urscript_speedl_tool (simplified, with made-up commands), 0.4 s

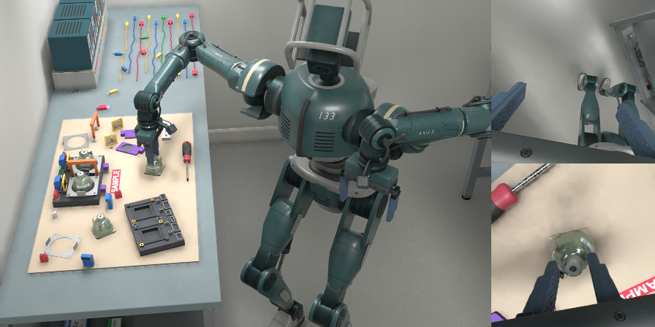R -308 1278 1684, 0 100 0, -25 0 -97, 35. L 273 1015 1143, 0 100 0, -80 0 60, 110. Base. Camera 1339, 0 61 79, 100 1 0

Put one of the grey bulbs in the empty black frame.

right: speedl(in_tool([0.000, 0.000, 0.000, 0.00, 0.00, 0.00]), a=5)
right: rq_move(226)
left: speedl(in_tool([0.000, 0.000, 0.000, 0.00, 0.00, 0.00]), a=5)
left: rq_move(0)
set_base([0.000, 0.000, 0.000])
